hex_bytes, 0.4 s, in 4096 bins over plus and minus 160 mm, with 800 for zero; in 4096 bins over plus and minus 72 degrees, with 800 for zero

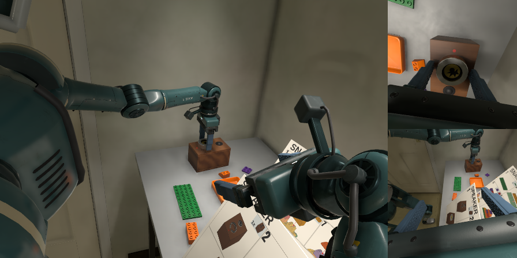R 110 261 350, -30 52 80, 88 -17 44, 110. L 77 567 951, -1 100 0, -30 0 95, 70. Base. Camera 672, 3 47 88, 100 -6 0

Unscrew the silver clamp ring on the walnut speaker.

80080080080080080000080280481780F80BC1A5C6800800800
